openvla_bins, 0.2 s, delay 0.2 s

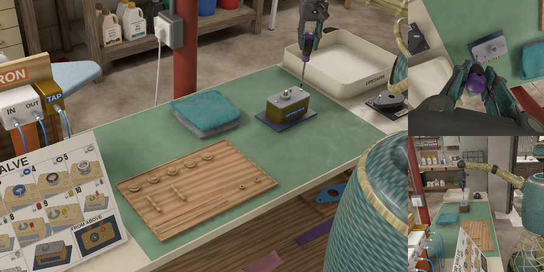R 338 -307 1705, -1 77 63, -100 -1 0, 31. Base. Camera 1043, 3 -80 -60

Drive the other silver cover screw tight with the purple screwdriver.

127 132 130 128 128 128 50 128 128 128
